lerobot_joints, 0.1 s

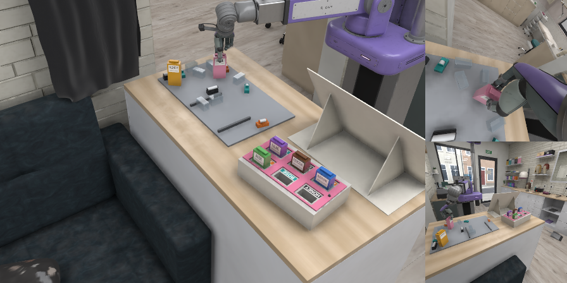R joints 21 89 77 -28 -95 102, 540 -273 983, 8 11 -99, -55 -82 -14, 25, tips 15 24 122, 24 63 123, 6 65 123, -8 31 78, -18 32 70. Torso joints 709. Base. Camera 1453 959 1869, -44 -61 -65, -82 58 1
{"j1.pos": 20.6, "j2.pos": 88.8, "j3.pos": 76.7, "j4.pos": -28.3, "j5.pos": -94.9, "j6.pos": 102.2, "grip.pos": 27, "thumb_x.pos": 14.7, "thumb_y.pos": 24.3, "thumb_z.pos": 122.3, "index_x.pos": 24.2, "index_y.pos": 63.3, "index_z.pos": 123.0, "middle_x.pos": 6.2, "middle_y.pos": 64.8, "middle_z.pos": 123.0, "ring_x.pos": -8.4, "ring_y.pos": 31.0, "ring_z.pos": 78.0, "little_x.pos": -18.4, "little_y.pos": 32.1, "little_z.pos": 70.3, "t1.pos": 708.9, "forward.pos": 0.0, "left.pos": 0.0, "turn_left.pos": 0.0}

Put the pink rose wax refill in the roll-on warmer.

{"j1.pos": 20.6, "j2.pos": 88.8, "j3.pos": 76.6, "j4.pos": -28.3, "j5.pos": -94.9, "j6.pos": 102.2, "grip.pos": 26, "thumb_x.pos": 15.1, "thumb_y.pos": 23.7, "thumb_z.pos": 122.1, "index_x.pos": 23.9, "index_y.pos": 64.3, "index_z.pos": 122.9, "middle_x.pos": 6.2, "middle_y.pos": 61.3, "middle_z.pos": 123.0, "ring_x.pos": -8.4, "ring_y.pos": 30.7, "ring_z.pos": 76.9, "little_x.pos": -17.9, "little_y.pos": 31.7, "little_z.pos": 70.0, "t1.pos": 708.9, "forward.pos": 0.2, "left.pos": -0.2, "turn_left.pos": 0.0}
